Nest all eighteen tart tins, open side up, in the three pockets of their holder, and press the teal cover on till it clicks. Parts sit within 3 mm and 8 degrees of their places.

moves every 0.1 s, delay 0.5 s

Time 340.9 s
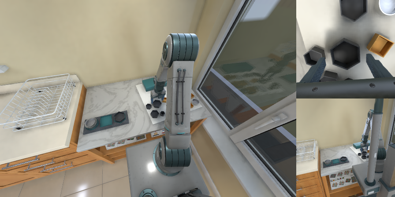C551 R519671380500600500594500535087e525539330 E485551

R500513499
R500508500
hold
hold
hold
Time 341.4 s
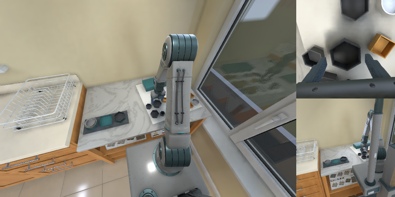C551 R519673380500600500594500535082e525540332 E485551

R500500500500500500485
hold
hold
hold
hold
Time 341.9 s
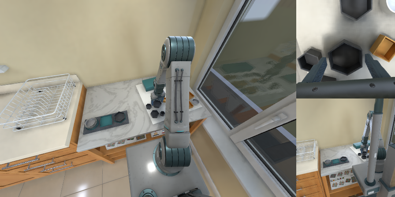C551 R519677380500600500594500535082e525542335 E485551

hold
R500489499
R498476499
R488466494500501500500
R475464489
R461472483500501499500
R452483479500502500500
R448493477
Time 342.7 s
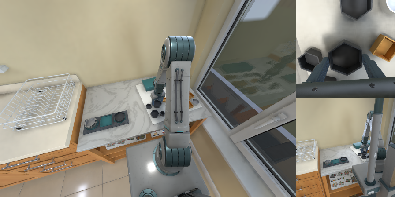C551 R519675379500600500594500535071e525541333 E485551

R447497477500502500500
R447499477500502500500
R447499477
R448499478500502501500
R447500478
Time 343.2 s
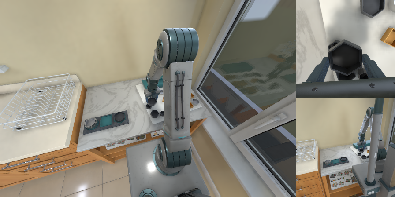C551 R505661373501600501594499533071e518532320 E485551

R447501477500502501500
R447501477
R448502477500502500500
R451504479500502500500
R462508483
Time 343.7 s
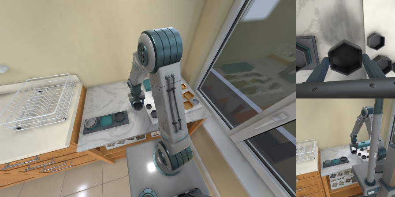C551 R477660361501600501595499530071e505531314 E485551

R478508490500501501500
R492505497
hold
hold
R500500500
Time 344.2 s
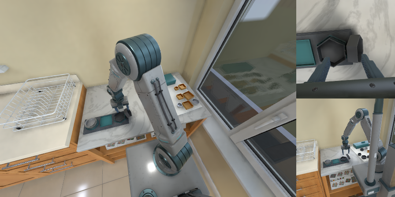C551 R450661350501600501596499527067e491534311 E485551

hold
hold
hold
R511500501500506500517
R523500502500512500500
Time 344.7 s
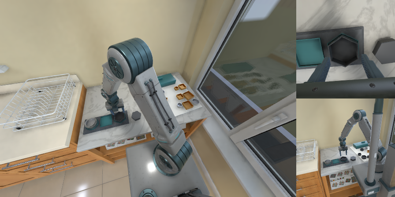C551 R444663347500600501597500526067e488536311 E485551

R537501503500514500500
R546504504500514500500
R550508505500514500500
R548512505500514500500
R537515503500513500500
